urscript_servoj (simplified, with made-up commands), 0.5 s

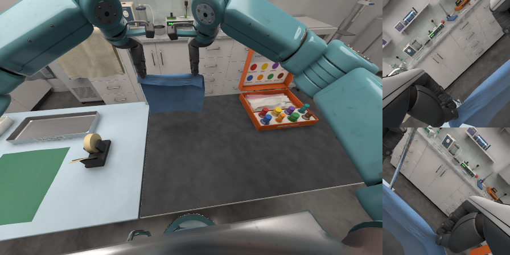R joints 99 22 -70 88 56 -93 60, 599 -85 285, 0 0 -100, 100 0 0, 0, tips 15 37 124, 21 50 125, 6 48 125. L joints 101 25 -72 89 59 -91 58, 602 99 291, 0 0 -100, -100 1 0, 0, tips 16 -33 125, 21 -46 124, 6 -44 124. Torso joints 275. Base. Head -8 52. Camera 155 -10 522, 61 -9 -79, -14 -99 0
right: servoj([1.7279, 0.3814, -1.2177, 1.5435, 0.9801, -1.6279, 1.0422])
right: rq_move(255)
right: set_thumb([0.015, 0.037, 0.124])
right: set_index([0.021, 0.050, 0.125])
right: set_middle([0.006, 0.048, 0.125])
left: servoj([1.7681, 0.4284, -1.2587, 1.5467, 1.0321, -1.5832, 1.0192])
left: rq_move(255)
left: set_thumb([0.016, -0.033, 0.125])
left: set_index([0.021, -0.046, 0.124])
left: set_middle([0.006, -0.044, 0.124])
set_torso([0.275])
set_base([0.000, 0.000, 0.0000])
set_head([-0.1387, 0.9072])

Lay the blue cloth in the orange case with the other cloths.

right: servoj([1.7421, 0.3788, -1.2071, 1.5451, 0.9916, -1.6469, 1.0394])
right: set_thumb([0.019, 0.068, 0.110])
right: set_index([0.019, 0.029, 0.115])
right: set_middle([0.005, 0.039, 0.120])
left: servoj([1.7826, 0.4245, -1.2488, 1.5417, 1.0433, -1.5997, 1.0124])
left: rq_move(254)
left: set_thumb([0.019, -0.066, 0.110])
left: set_index([0.018, -0.027, 0.114])
left: set_middle([0.005, -0.037, 0.120])
set_base([0.000, 0.000, -0.0001])
